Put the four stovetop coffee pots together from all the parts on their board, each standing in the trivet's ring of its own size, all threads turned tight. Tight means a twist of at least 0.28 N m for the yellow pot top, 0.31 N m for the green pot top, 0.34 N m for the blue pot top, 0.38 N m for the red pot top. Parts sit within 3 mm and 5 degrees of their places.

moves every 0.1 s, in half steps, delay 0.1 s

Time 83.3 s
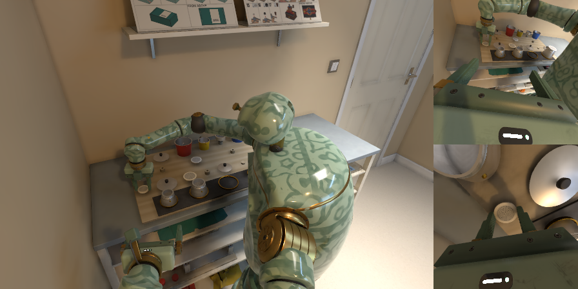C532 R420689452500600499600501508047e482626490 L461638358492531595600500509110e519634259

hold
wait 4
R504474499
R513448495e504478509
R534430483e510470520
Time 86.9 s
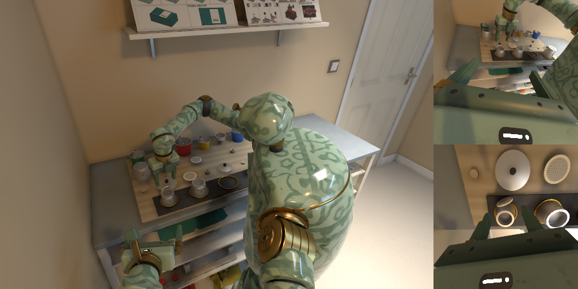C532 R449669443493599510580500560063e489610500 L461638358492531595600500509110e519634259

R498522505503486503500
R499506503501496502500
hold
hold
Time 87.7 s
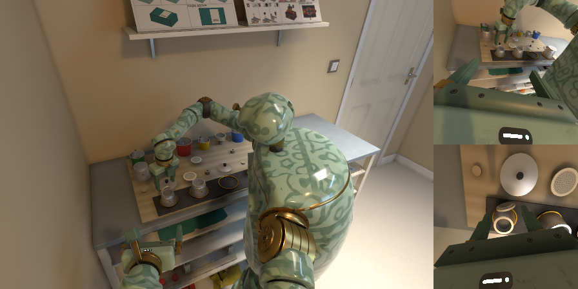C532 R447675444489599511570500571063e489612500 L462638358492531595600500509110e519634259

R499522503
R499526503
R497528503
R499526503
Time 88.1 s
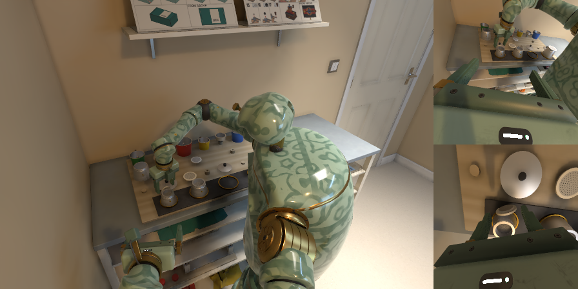C532 R447680444489599511570499572063e488614500 L462638358492531595600500509110e519634259

R499522503
R499516503
R499512503
R501508502
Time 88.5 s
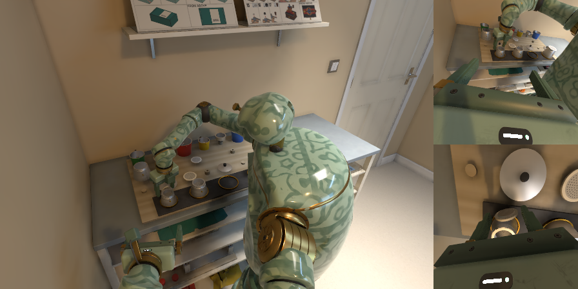C532 R446685445489599511570499572063e488617500 L462638358492531595600500509110e519634259

R500504500
hold
hold
R500498500498500501460
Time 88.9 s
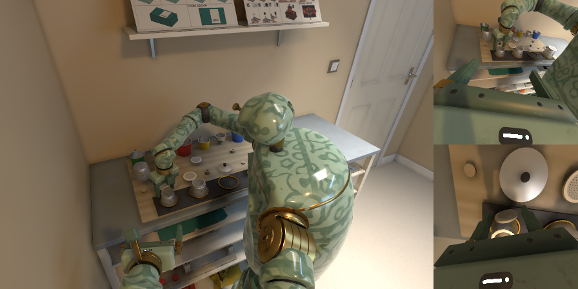C532 R446686445489599511570500572063e488618500 L462638358492531595600500509110e519634259

R500498500498500501460
R503500501500500500460
R503500501500500500490
R502500499500500500490
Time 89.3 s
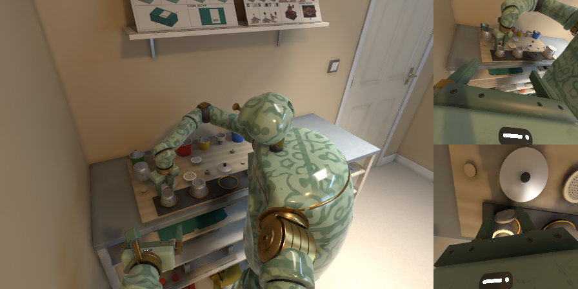C532 R446686445489599510570500572047e488618500 L462638358492531595600500509110e519634259

R500500500500500500490
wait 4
R500482500
R501462502
R503444501
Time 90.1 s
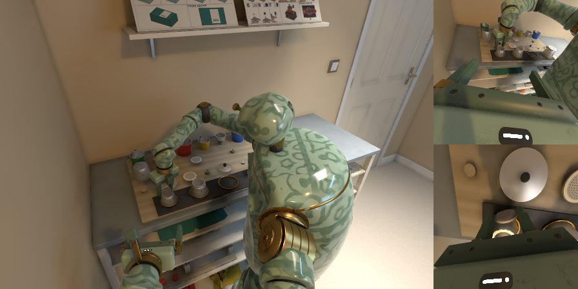C532 R446685445489599510570500572047e488617500 L461638358492531595600500509110e519634259

R505438507
R516452520499504498500
R530472534496510495500
R544492548487524488500
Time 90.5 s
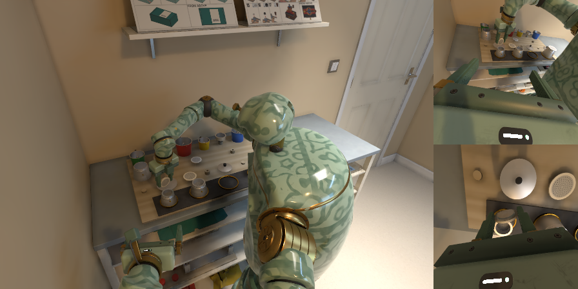C532 R447673447489599510570500571047e491611503 L461638358492531595600500509110e519634259

R552506557479538484500
R554512558474546482500
R551510555471550481500
R547510551468550484500
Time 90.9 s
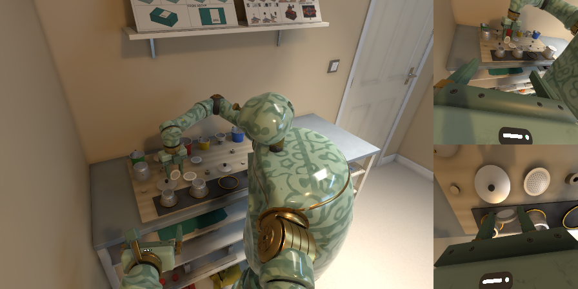C532 R457673458501600497586501551047e503615515 L461638358492531595600500509110e519634259

R543508546466550489500
R541506544465550492500
R536506544466550494500
R533506543465552498500
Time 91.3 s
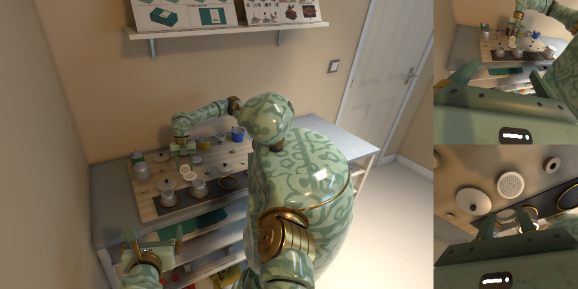C532 R467675469504596471599500515047e523621527 L462638358492531595600500509110e519634259

R532506544465552503500
R532506545464550507500
R532506550465550509500
R534508556468550512500
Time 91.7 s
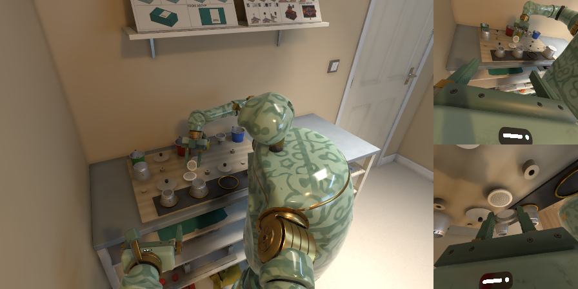C532 R474677479487584448597500476047e548622532 L462638358492531595600500509110e519634259

R535510559470550516500
R541512568472548517500e608490474
R546514577476542516500e597500469
R548518576482532513500e578508470
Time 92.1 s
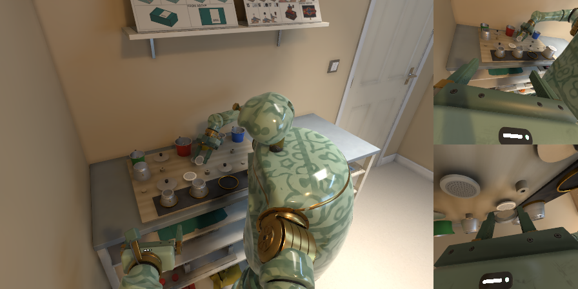C532 R482679492458568440582500442047e573619529 L462638358492531595600500509110e519634259

R549524571489522511500e557512474
R538528554494512507500
R524528534497508503500
R511518517
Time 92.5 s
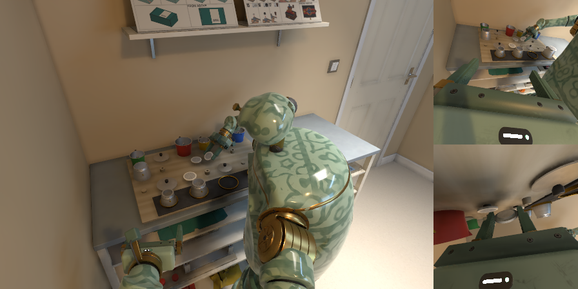C532 R491684507442558443570500428047e586621523 L462638358492531595600500509110e519634259

hold
hold
hold
hold
R504506499499500503500
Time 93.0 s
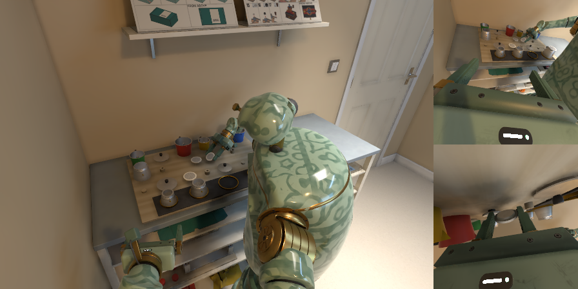C532 R493686510441558444568500427047e587622523 L462638358492531595600500509110e519634259

R506512498
R504514499
R502512499
R500508500
